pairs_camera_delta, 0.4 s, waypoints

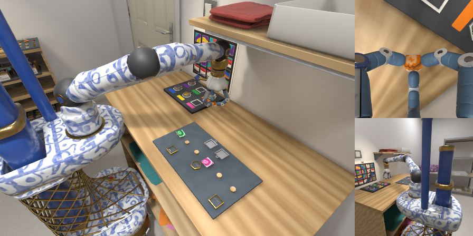R 170 -66 879, 1 78 62, 83 -35 42, 26, tips 0 -22 133, 18 10 132, -17 10 133. Base. Camera 556, -2 -78 -63

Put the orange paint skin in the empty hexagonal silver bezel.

position x=+8 y=-64 z=+80 rotation rx=+0.2 ry=+0.1 rz=-0.3 grip=-15 thumb thumb_x=+0 thumb_y=+6 thumb_z=-4 index index_x=-7 index_y=-5 index_z=-5 middle middle_x=+8 middle_y=-5 middle_z=-5
